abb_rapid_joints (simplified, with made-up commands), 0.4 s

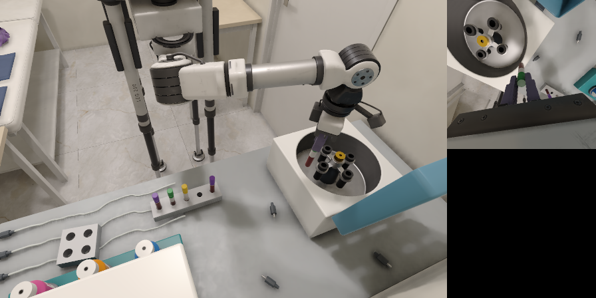R joints 17 115 -84 84 -65 99 24, 711 259 292, 0 0 -100, 72 -70 0, 17. Torso joints 590. Base. Camera 1017 -130 775, -59 24 -77, 35 94 3
MoveAbsJ [17.1,115.5,-83.8,83.6,-65.0,98.5,23.9], v10, fine, tool0;
g_MoveTo 16.5;
Set_torso [589.7];
Set_base [0.0,0.0,0.0];

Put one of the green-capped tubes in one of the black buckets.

MoveAbsJ [-2.8,113.2,-90.8,60.6,-69.3,100.4,19.2], v300, fine, tool0;
g_MoveTo 10.7;
Set_base [0.0,-0.2,0.0];
